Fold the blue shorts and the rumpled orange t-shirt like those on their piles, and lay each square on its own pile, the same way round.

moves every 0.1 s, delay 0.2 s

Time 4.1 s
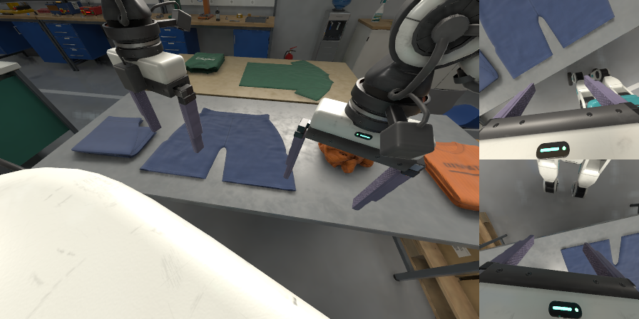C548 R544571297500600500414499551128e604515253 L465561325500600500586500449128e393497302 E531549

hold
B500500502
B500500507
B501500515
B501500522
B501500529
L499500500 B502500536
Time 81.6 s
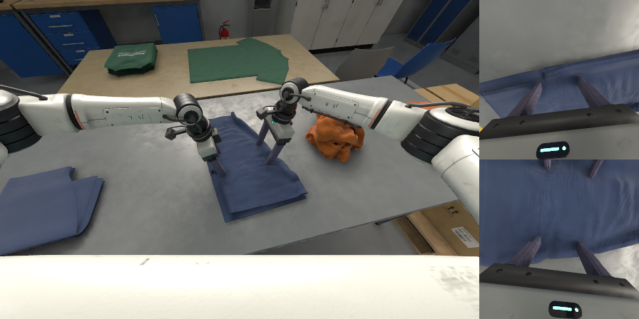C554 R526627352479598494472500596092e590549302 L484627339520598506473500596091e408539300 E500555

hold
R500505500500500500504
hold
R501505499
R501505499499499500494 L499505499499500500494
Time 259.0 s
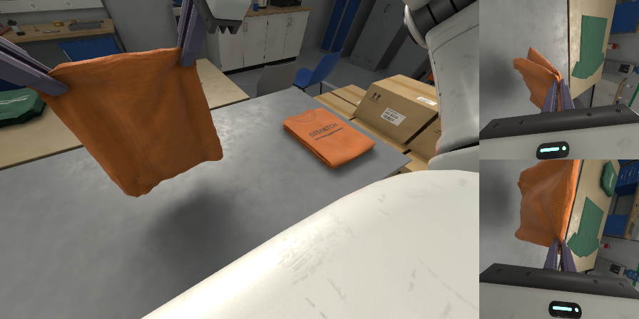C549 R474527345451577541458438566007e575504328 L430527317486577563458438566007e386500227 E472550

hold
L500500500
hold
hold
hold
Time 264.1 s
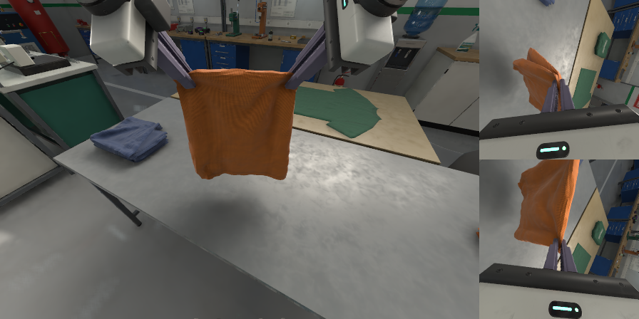C544 R529529344478575562498436577007e611505282 L476528343519575564498435576007e395503281 E500545

B485499582
B485499582
B484499581
B484499580
R500499499 B485499578
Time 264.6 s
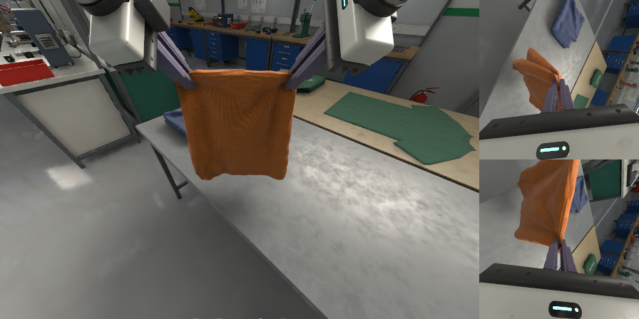C544 R529529344478575562498436577007e611505282 L476528343519575564498435576007e395503280 E500545

B486499575
B487499572
B487499568
B488499563
B489499559
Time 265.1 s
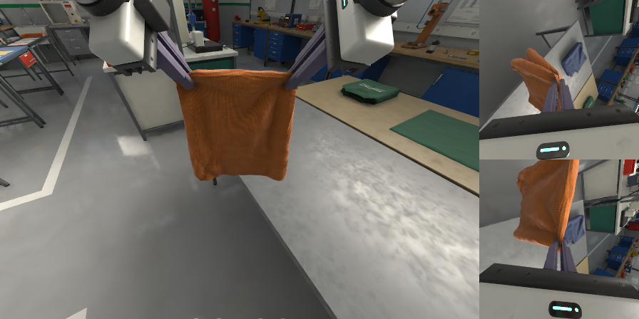C544 R529529344478575562498436577007e609505284 L476528343519575564498435576007e393503277 E500545

R501500500 L501500501 B490500554
B491500548
B492500541
B493500535
R501500500 B494500528
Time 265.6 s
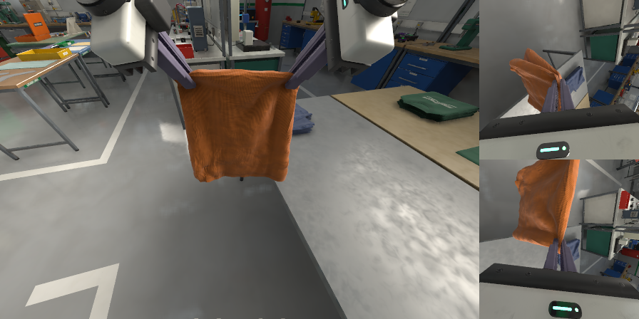C544 R529529344478575562498436577007e610505283 L476528343519575564498435576007e394503278 E500545

R501500500 L501500500 B496499521
B498500514
R502500500 B499500508
B497500502
L500499500 B491500500
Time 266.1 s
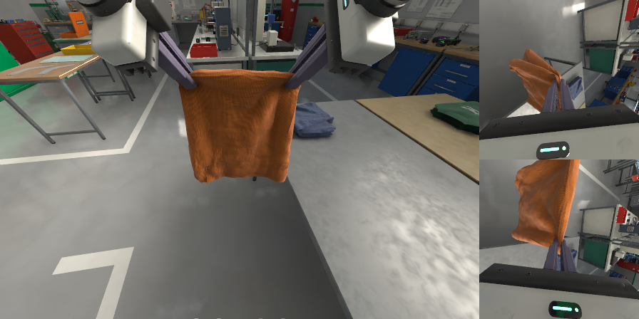C544 R530529344478575562498436577007e611506282 L477528343519575564498435576007e395503281 E500545

B483500499
B475500499
L500499498 B467500500
B459500500
B452500500
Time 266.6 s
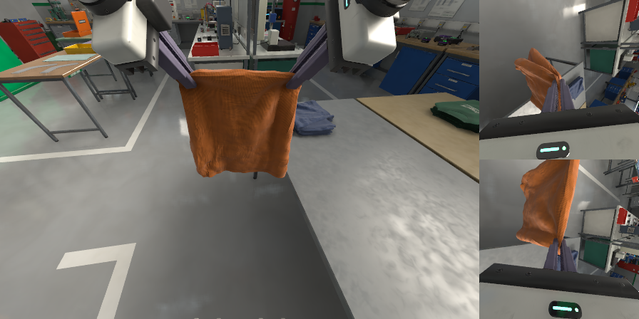C544 R530529344478575562498436577007e612506281 L477528343519575564498436577007e396503281 E500545

B447500499
B442500499
B438500499
B435500500
B433500500
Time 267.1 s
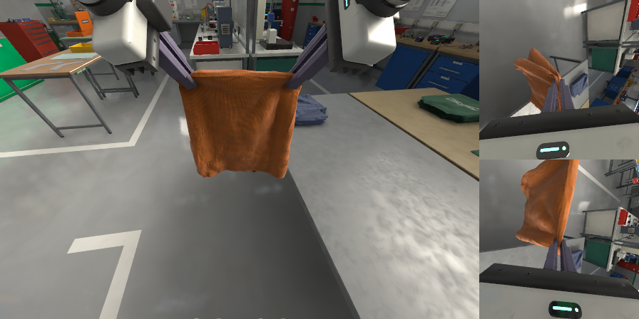C544 R530529344478575562498436577007e612506281 L477528343519575564498436576007e396503281 E500545

B431500499
B431500499
B432500499
B434500499
B437500499
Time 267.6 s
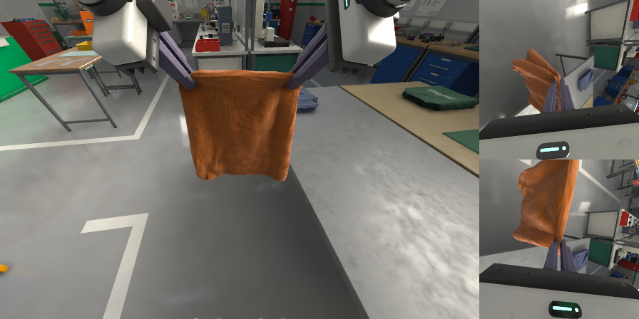C544 R530529344478575562498436577007e612506282 L477528343519575564498435576007e396503281 E500545

B442500500
B446500500
B452500500
B458500499
R500500501 B465500499
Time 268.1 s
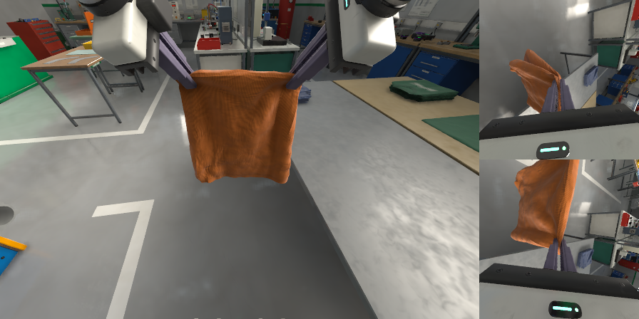C544 R530529344478575562498436577007e612506282 L477528343519575564498435576007e396503281 E500545

B473500500
B481500500
B490500500
B497500499
B500500495
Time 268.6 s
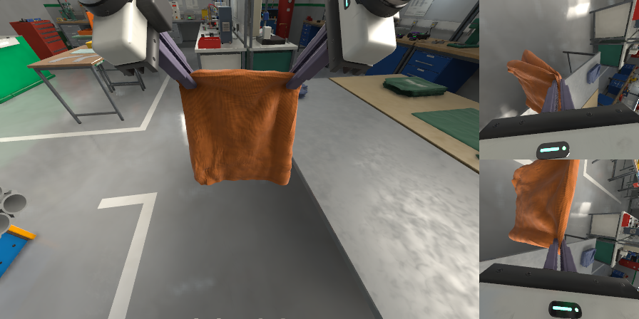C544 R530529344478575562498436576007e612506281 L477528343519575564498435576007e396503280 E500545

B500500488
B500500481
B500500474
R501500500 L501500500500501500500 B500500467
B500500461
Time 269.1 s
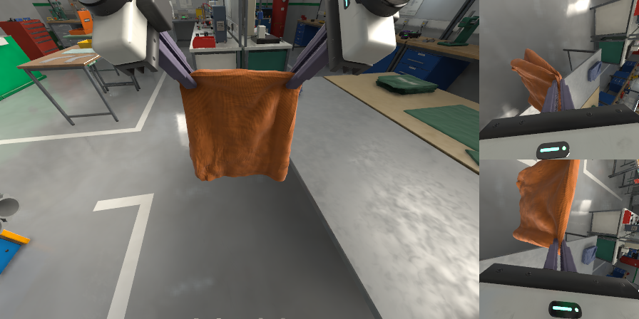C544 R530529344478575562498436577007e612506281 L477528343519575564498435576007e396503282 E500545

B500500455
L501499500 B499500449
R501500500 B499500444
B500500439
B500500434
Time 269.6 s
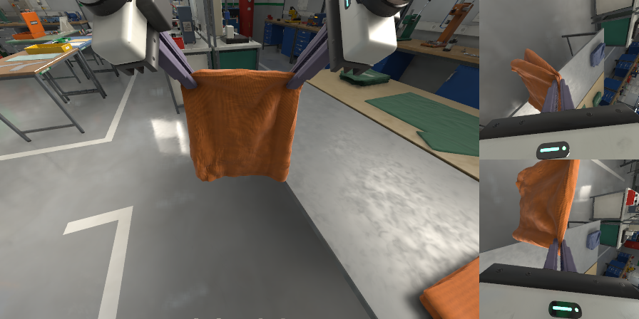C544 R530529344478575562498436577007e612506281 L477528343520575563499436576007e396503281 E500545

B500500430
B500500427
R501499499 B500500424
R501499499500501500500 B500500422
L501500500 B500500420
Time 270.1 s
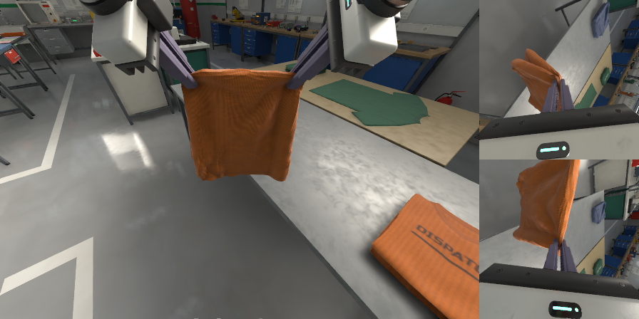C544 R530529344478575562498436577007e612506281 L477528343520575563499436576007e396503281 E500545

R500500500 B500500419
B500500418
B500500418
B500500418
B500500419
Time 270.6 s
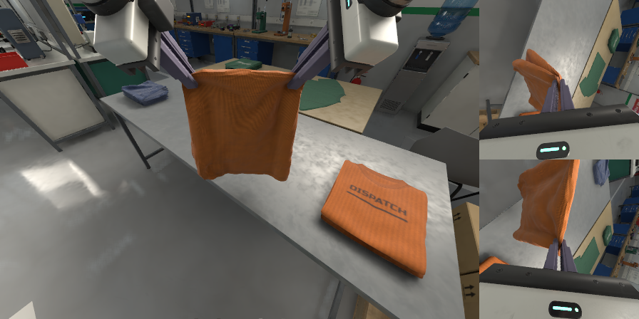C544 R530529344478575562499436577007e612506281 L477528343520575563499436577007e396503281 E500545

B500500421
B500500424
B500500427
B500500431
B500500435
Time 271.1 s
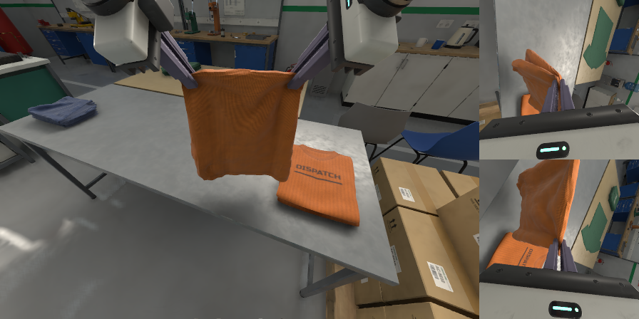C544 R530529344478575562499436577007e614506278 L477528343519575563499436577007e398503284 E500545

R499500500 B500500439
B500500443
L499500500 B500500449
B500500455
B500500461
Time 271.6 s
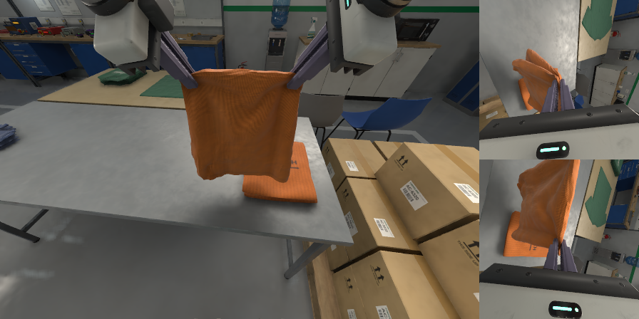C544 R530529344478575562499436577007e612506281 L477528343519575563499436576007e396503281 E500545

R499499500 L499499499 B500500467
B500500474
B500500481
L499500500 B500500487
R499500500
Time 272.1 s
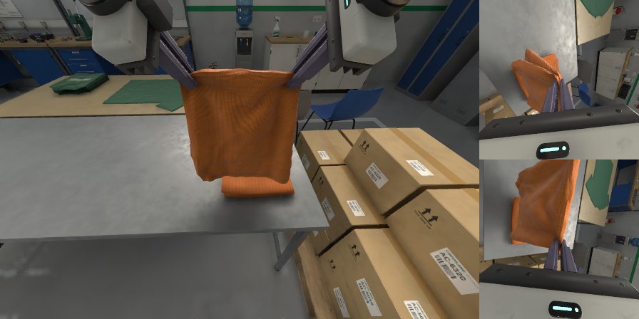C544 R530529344478575562499436577007e611506282 L477528343519575563499436576007e396503281 E500545

L499500500
hold
hold
hold
hold
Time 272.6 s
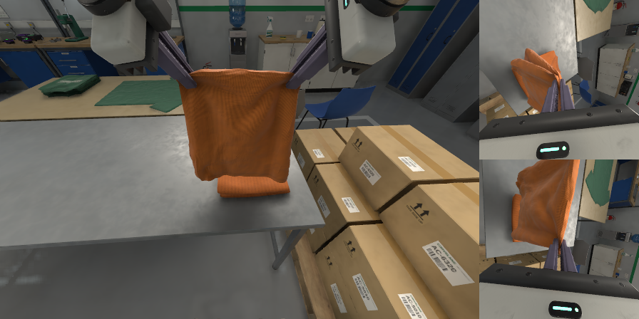C544 R530529344478575562499436577007e611505282 L477528343520575564498435576007e395503281 E500545

hold
hold
hold
hold
hold
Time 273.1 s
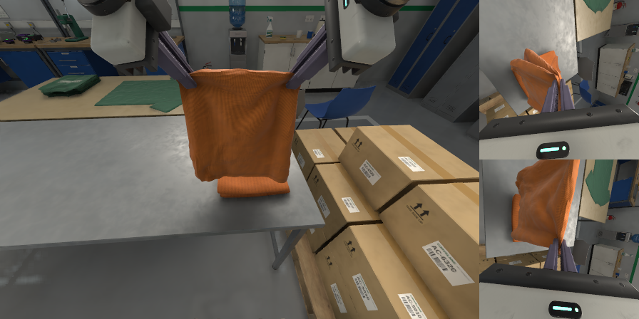C544 R530529344478575562499436577007e611505282 L477528343520575563499435576007e395503281 E500545

hold
hold
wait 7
R500499505 L500499505501500500500
R501499512501500500500 L500499512
R501499519502500500500 L501500519502500500500
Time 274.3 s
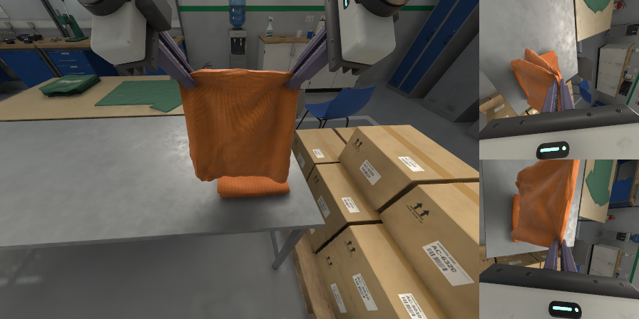C544 R530529344478575562499436577007e611505282 L477528343520575563499435576007e395503281 E500545

R501499524503499500500 L502499523503499500500
R501498526503499500500 L502498524503499500500
R501498526503499501500 L501499525503500500500
R501499526504500501500 L501499525503500500500
R501499525504500500500 L501499525503499500500
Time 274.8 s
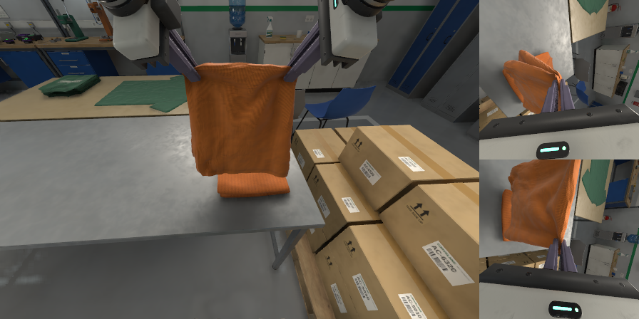C544 R530528355478573565498433574007e609507284 L477528353519572566498433574007e398504284 E500545

R501499525503499500500 L501499525503499500500
R501499526503499500500 L502499525504500500500
R502499526504500500500 L501499525504500500500
R501499525504500501500 L501499525503499500500
R501499526503499501500 L501499525503499500500
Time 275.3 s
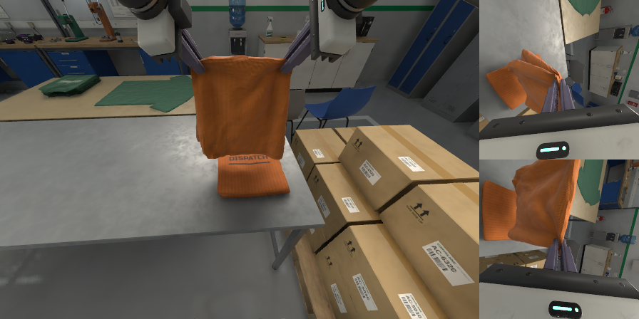C544 R531528368477570568497430571007e606509288 L478528366518569570497430571007e402506288 E500545

R501499526503499500500 L502499524504500500500
R501499526504500500500 L501499524504499500500
R501499525504500500500 L501500524503499500500
R501499525504499501500 L502500525503500500500
R501500526503499501500 L501500525504500501500
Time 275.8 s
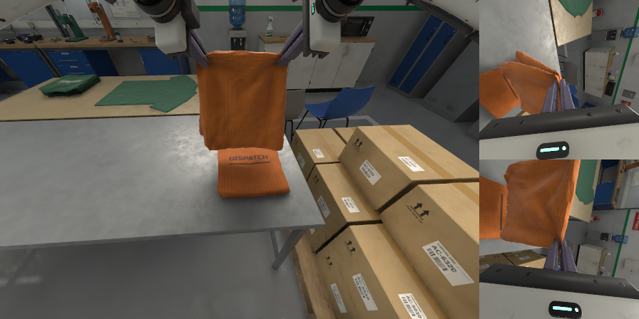C544 R531528384476565572497425566007e602512291 L478527381517565574497425566007e408508292 E500545

R501500526503500500500 L501500525504499500500
R501500525504500500500 L501500524504499500500
R501501525504499500500 L500501524504499500500e511501505
R502501526504499501500 L501501524504499500500
R501501526504500501500 L501501524504500500500
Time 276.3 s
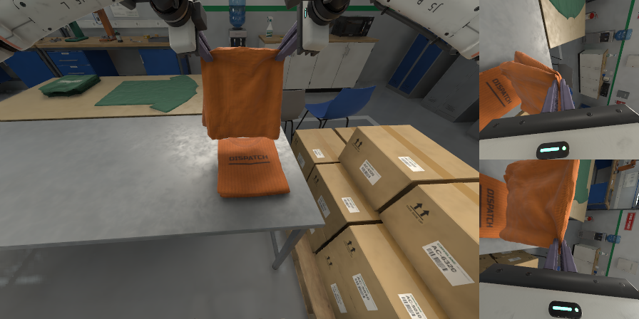C544 R532528397475561575496422563007e596514295 L479528394516561578496422562007e414510295 E500545

R501501525504500500500 L501502524503500500500
R501502525504499500500 L501502525503499500500
R501503525504499500500 L502503524504499501500
R501503526504500501500 L502503524504499501500
R500502526504500501500 L500503524504499500500
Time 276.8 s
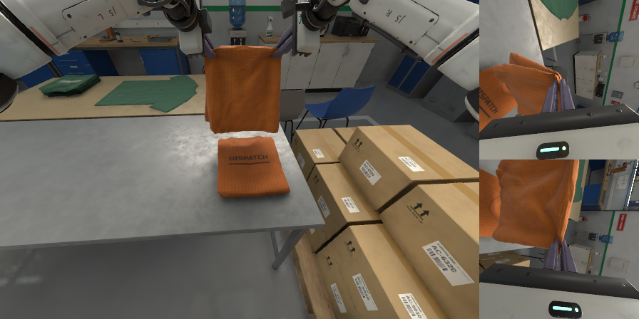C544 R533529413473556579496418557007e588516299 L480529409515556581496418557007e423512299 E500545

R500503525504499500500 L500503524504500500500
R500503524504499500500 L501503523504500500500
R501502520 L502503519503499500500
R501502514502500500500 L501502513503499500500
R501500507 L500500506
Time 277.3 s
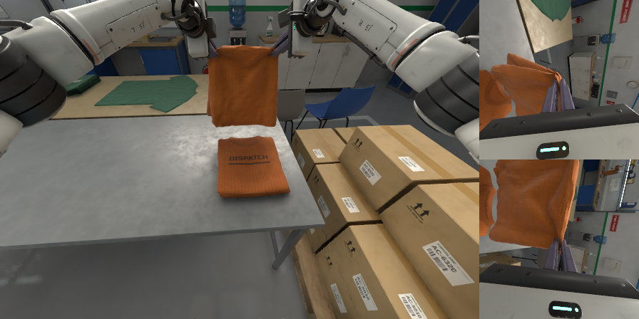C544 R533531427471550581495414551007e575519303 L480531422514551585496415552007e433515302 E500545

R501500502501501500500
L501499500
hold
hold
hold
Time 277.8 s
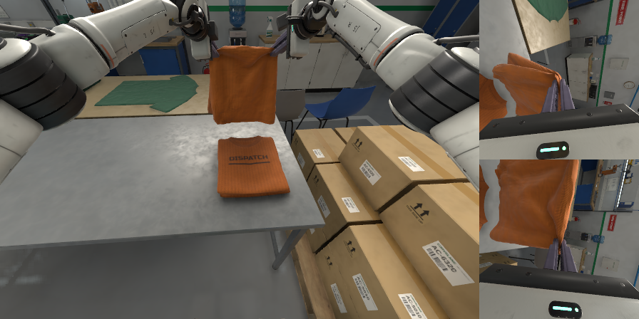C544 R533532430472549582496413550007e568519304 L480532426513549586496413550007e437516303 E500545

hold
hold
hold
hold
hold
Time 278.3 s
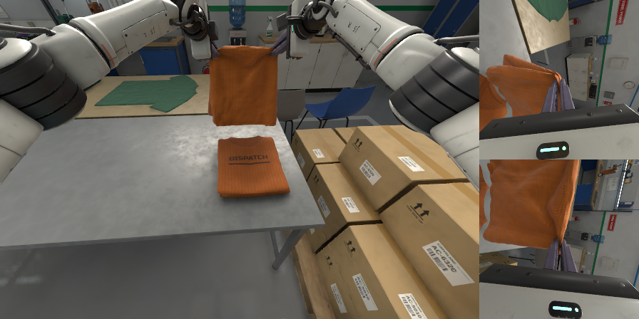C544 R533532430472549583496413550007e568519304 L480532426513549586496413550007e437516303 E500545

hold
hold
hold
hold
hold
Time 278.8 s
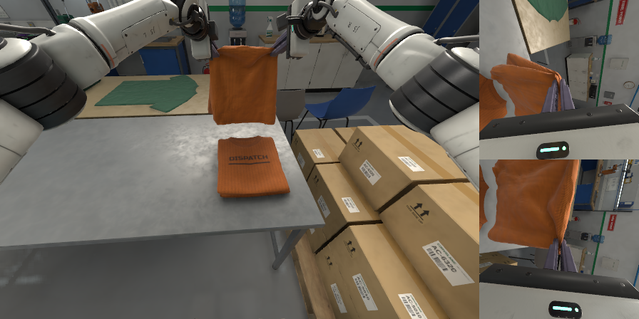C544 R533532430472549583496413550007e568519304 L480531426513549586496413550007e437516303 E500545

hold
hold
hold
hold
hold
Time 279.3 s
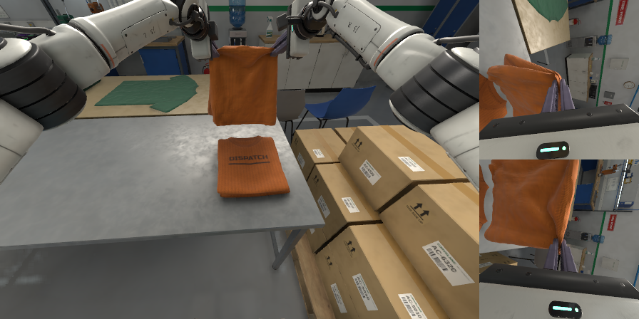C544 R533532430472549583496413550007e568519304 L480531426513549586496413550007e437516303 E500545

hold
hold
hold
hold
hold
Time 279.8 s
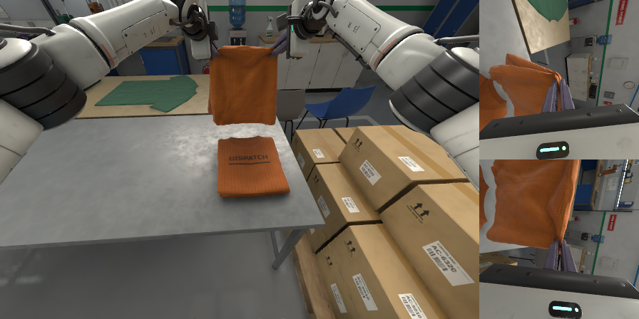C544 R533532430472549583496413550007e568519304 L480532426513549586496413550007e437516303 E500545

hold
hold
R500505500 L500505500
R501510500 L501511499
R502517499 L502518498
R502521497 L502521496
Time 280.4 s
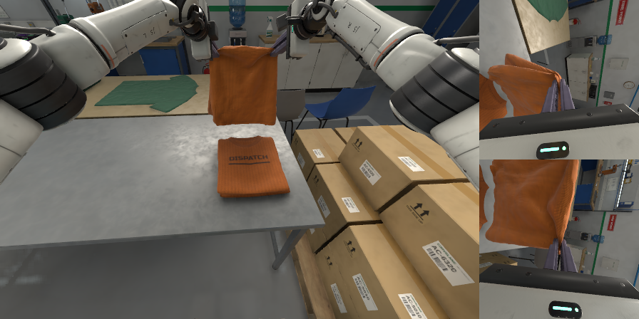C544 R533532430472549583496413550007e569519304 L480532426513549586496413550007e437517303 E500545

R503523494 L501522494499500500500
R502522492 L501523492
R502521488498500500500 L501520488498500500500
R502518485497500500500 L502518485
R502517482 L502517483498500500500
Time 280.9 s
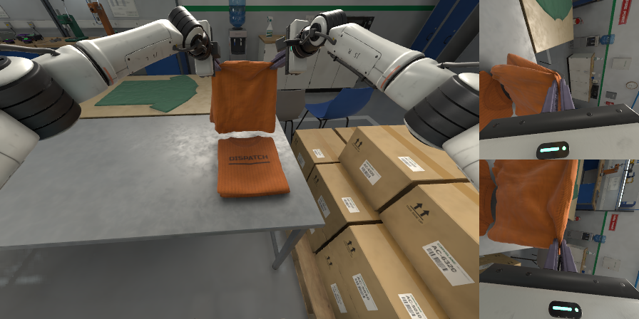C544 R534544428472549583496413550007e579526304 L481544423513549586496414550007e431521303 E500545

R502518482498499500500 L502518482497500500500
R502518482497499500500 L502517482
R502517482e518502494 L502517483498500499500
R502516482498500500500 L501517483498500499500
R502516482498500500500 L501517482498501500500
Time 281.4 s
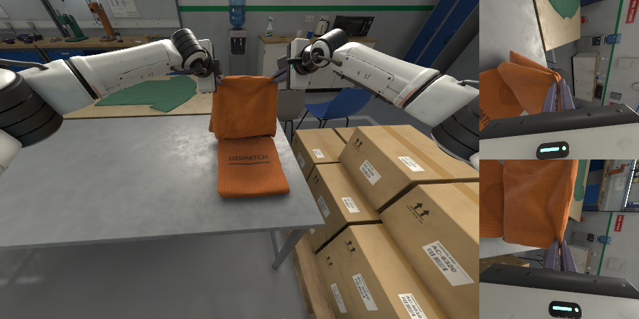C544 R535553420472552581495415553007e591530300 L482553415513553584495416554007e423523302 E500545

R502517482498500500500 L502516482
R502517482498500500500 L502516482498500500500
R501517482498500500500 L502516481
R501517482498500500500 L501516482498500500500
R502516482 L501517482498500500500
